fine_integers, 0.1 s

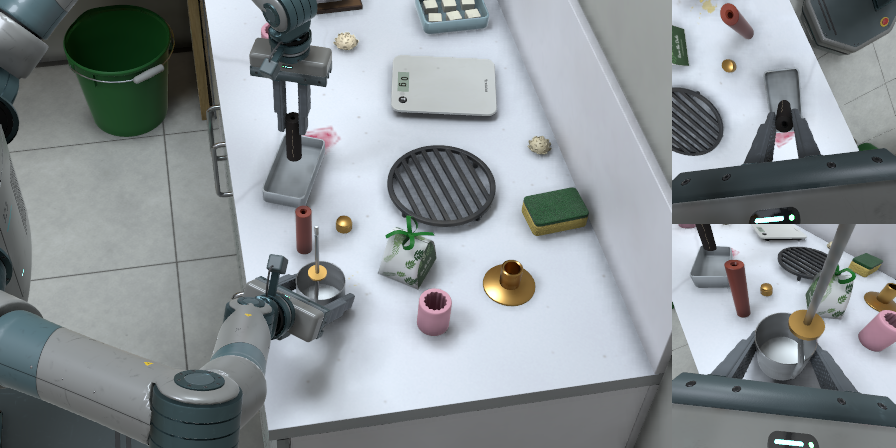R 599 -86 25, 53 63 -58, 77 -64 0, 79. L 586 199 134, 0 0 -100, -93 36 0, 26. Camera 438 -1201 1495, 10 65 -76, 99 -15 1
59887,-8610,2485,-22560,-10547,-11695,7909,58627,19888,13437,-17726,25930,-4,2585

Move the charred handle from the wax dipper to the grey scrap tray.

59905,-8616,2471,-22542,-10533,-11720,6921,58729,19872,12451,-17724,25937,-7,0
